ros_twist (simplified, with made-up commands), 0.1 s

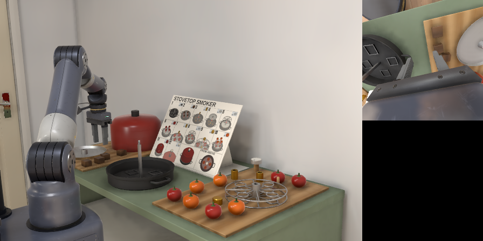R 449 418 122, 1 0 -100, -10 100 0, 54. Base. Camera -413 -1142 562, 62 75 -20, 77 -64 -3

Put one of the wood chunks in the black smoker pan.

twist: {linear: {x: 0.050, y: 0.161, z: -0.097}, angular: {x: 0.00, y: 0.00, z: 0.00}}
gripper: {position: 0.054}
cmd_vel: {linear: {x: 0.000, y: 0.000}, angular: {z: 0.00}}
